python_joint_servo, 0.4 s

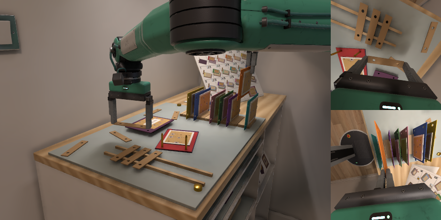R joints 113 20 -102 118 -74 77 -2, 429 -4 201, 2 0 -100, 100 10 2, 4. L joints 96 60 -105 90 92 -79 -43, 618 425 79, 0 1 -100, 96 29 1, 104. Torso joints 641. Base. Camera 94 936 335, 59 -76 -29, -79 -61 0
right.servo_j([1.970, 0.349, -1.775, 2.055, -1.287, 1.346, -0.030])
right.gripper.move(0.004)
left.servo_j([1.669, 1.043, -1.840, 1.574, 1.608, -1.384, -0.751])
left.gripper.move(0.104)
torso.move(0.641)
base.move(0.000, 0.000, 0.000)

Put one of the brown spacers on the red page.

right.servo_j([1.947, 0.339, -1.717, 1.932, -1.062, 1.419, -0.020])
right.gripper.move(0.000)
left.servo_j([1.721, 1.131, -1.851, 1.870, 1.587, -1.424, -0.463])
left.gripper.move(0.098)
torso.move(0.639)
